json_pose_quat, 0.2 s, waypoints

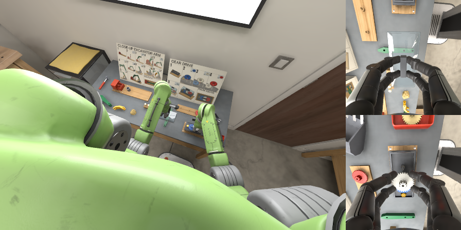R 396 -38 83, 0 0 -100, -100 -5 0, 23, tips 19 -20 146, 18 19 146, -18 24 146, -18 -25 147. L 384 199 156, 0 0 -100, -100 -4 0, 7, tips 18 11 146, 18 -12 146, -18 -11 146, -18 12 145. Base. Camera 87 23 866, 39 16 -91, 38 -93 0
{"right": {"position": [0.396, -0.038, 0.083], "rotation": [0.001, -0.725, 0.688, 0.000], "gripper": 0.023, "thumb": [0.019, -0.020, 0.146], "index": [0.018, 0.019, 0.146], "middle": [-0.018, 0.024, 0.146], "ring": [-0.018, -0.025, 0.147]}, "left": {"position": [0.384, 0.199, 0.156], "rotation": [0.001, 0.722, -0.692, -0.001], "gripper": 0.007, "thumb": [0.018, 0.011, 0.146], "index": [0.018, -0.012, 0.146], "middle": [-0.018, -0.011, 0.146], "ring": [-0.018, 0.012, 0.145]}, "base": [0.000, 0.000, 0.000]}

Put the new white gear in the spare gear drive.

{"right": {"position": [0.396, -0.038, 0.079], "gripper": 0.008, "thumb": [0.019, -0.016, 0.145], "index": [0.018, 0.012, 0.144], "middle": [-0.018, 0.016, 0.144], "ring": [-0.018, -0.015, 0.144]}, "left": {"gripper": 0.000, "thumb": [0.018, -0.019, 0.128], "index": [0.019, 0.031, 0.113], "middle": [-0.017, 0.031, 0.117], "ring": [-0.017, -0.029, 0.116]}}
